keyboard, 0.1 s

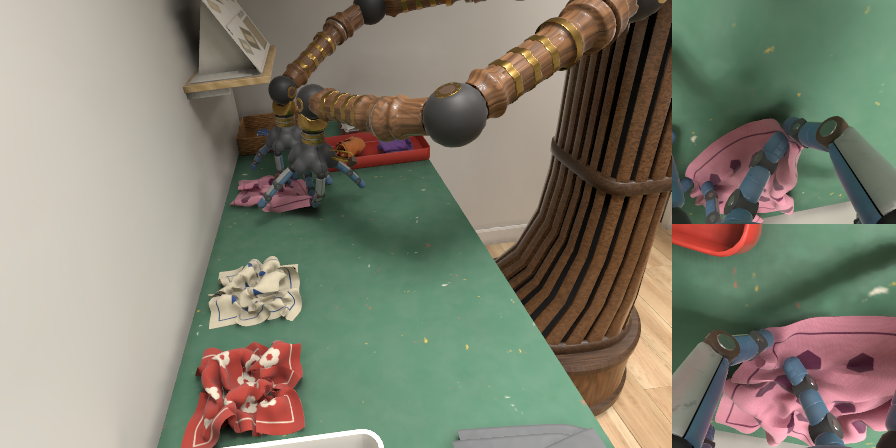R -213 619 1312, -8 100 1, -42 -3 -91, 21, tips 0 -29 184, 140 0 161, 0 12 179, -140 0 161. L -123 590 1097, -12 99 9, 36 13 -93, 0, tips 0 12 180, 146 0 157, 0 -5 172, -146 0 157. Base. Camera 644, -5 52 85, 99 10 0

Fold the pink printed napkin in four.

R> d2 r5 x3 L> a1 f1
